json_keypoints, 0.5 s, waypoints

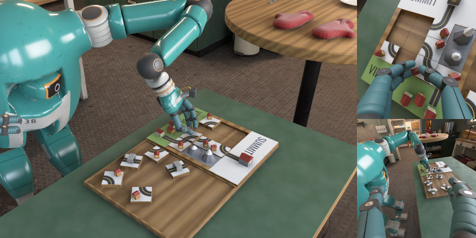R 383 -158 275, -10 94 -34, 99 9 -5, 126, tips 0 -75 146, 12 74 147, -12 74 147. L 441 328 44, 29 39 -87, 55 -82 -18, 8, tips 0 12 145, 12 -10 145, -12 -15 147. Base. Camera 1112 -282 679, -64 53 -55, 64 77 1
{"right": {"points": [395.6, -270.0, 314.9, 310.8, -164.2, 278.1, 456.1, -150.9, 271.1], "thumb": [0.0, -74.9, 145.6], "index": [11.5, 73.6, 146.7], "middle": [-11.5, 73.6, 146.7]}, "left": {"points": [405.9, 281.2, 149.0, 448.3, 316.6, 41.5, 433.0, 339.2, 46.5], "thumb": [0.0, 12.3, 144.9], "index": [11.5, -10.1, 145.2], "middle": [-11.5, -15.0, 146.9]}, "base": [0.0, 0.0, 0.000]}

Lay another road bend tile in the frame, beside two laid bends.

{"right": {"points": [395.8, -270.0, 314.8, 311.0, -164.3, 278.1, 456.3, -151.0, 271.1]}, "left": {"points": [406.2, 277.3, 162.8, 450.9, 309.1, 54.5, 430.8, 338.9, 61.2], "thumb": [0.0, 17.7, 144.8], "index": [11.5, -14.3, 145.2], "middle": [-11.5, -19.0, 146.4]}, "base": [-0.1, 0.1, 0.000]}
